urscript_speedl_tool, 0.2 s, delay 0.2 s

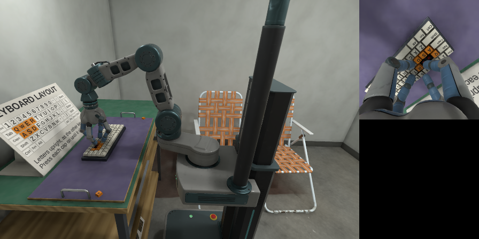R -379 465 742, 0 100 0, -100 0 2, 34, tips 0 -27 157, 26 0 157, 0 26 157, -26 0 157. Base. Camera 529, 1 43 90, 100 -2 0

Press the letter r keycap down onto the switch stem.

speedl(in_tool([-0.001, -0.051, -0.023, 0.26, -0.02, 0.00]), a=5)
rq_move(199)
set_thumb([0.000, 0.000, 0.000])
set_index([0.000, 0.000, 0.000])
set_middle([0.000, 0.000, 0.000])
set_ring([0.000, 0.000, 0.000])
set_base([0.000, 0.000, 0.00])
